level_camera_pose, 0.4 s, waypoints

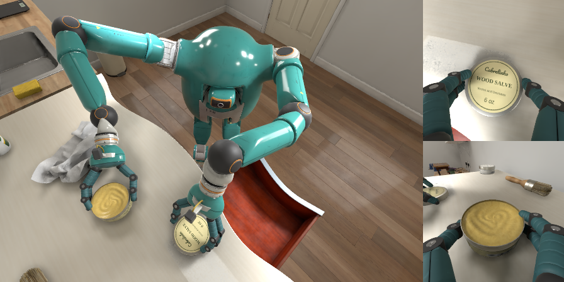R -245 564 160, 20 35 -92, -97 -6 -23, 89, tips 0 -55 145, 12 51 147, -12 51 147. L -26 565 80, -30 82 -50, -81 6 58, 91, tips 0 57 146, 12 -46 147, -12 -56 146. Camera 1695, 4 85 53, 100 -4 0
R439641290520535408403494477089t500500500i500500500m500500500 L493641270470582450419506558091t500500500i500500500m500500500

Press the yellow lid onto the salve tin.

R444638293527535410405494469074t500512500i500491500m500491500 L491631276470582451420505559076t500489501i500511499m500511501
